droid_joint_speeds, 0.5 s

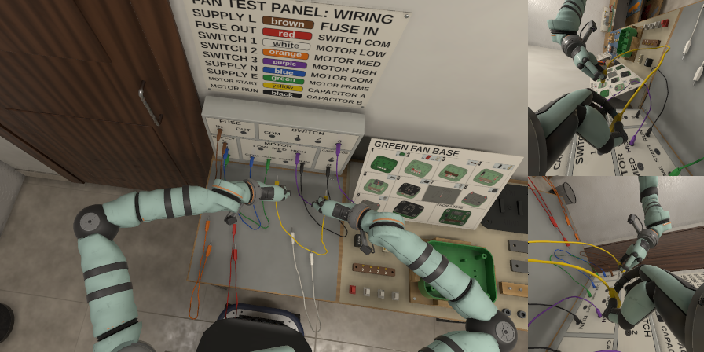R joints 65 74 -52 117 101 -38 -31, 515 -133 235, 55 19 -81, 2 97 24, 1, tips 15 29 90, 18 47 91, 6 38 52. L joints 93 53 -78 107 82 -39 -5, 537 -1 229, 54 -10 -84, 0 99 -11, 1, tips 15 -30 90, 16 -48 91, 6 -38 52. Torso joints 241. Base. Camera 223 -11 1146, 35 5 -93, 14 -99 0

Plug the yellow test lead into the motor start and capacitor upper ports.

[-0.39, -0.35, 0.12, -0.57, 0.50, 0.02, -0.98, 1.00, 0.000, 0.002, -0.003, -0.001, -0.002, -0.002, 0.000, 0.000, 0.000, -0.35, -0.34, -0.12, -0.58, 0.02, 0.42, -0.59, 1.00, 0.000, 0.000, 0.000, 0.000, 0.000, 0.000, 0.000, 0.000, 0.000, 0.000, 0.000, 0.000, 0.000]
